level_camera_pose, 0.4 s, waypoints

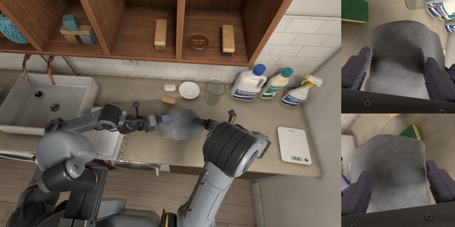R 148 766 324, -55 66 51, 73 68 -8, 80. L -43 767 345, 64 66 40, 73 -68 -7, 80. Base. Camera 1026, 0 90 44, 100 0 0
R537691331445566551573568492080 L489692336564566540573432493080 B500500500

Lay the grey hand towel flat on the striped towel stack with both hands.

R535691331443565551572569493077 L491691336566564539572431493077 B497516500
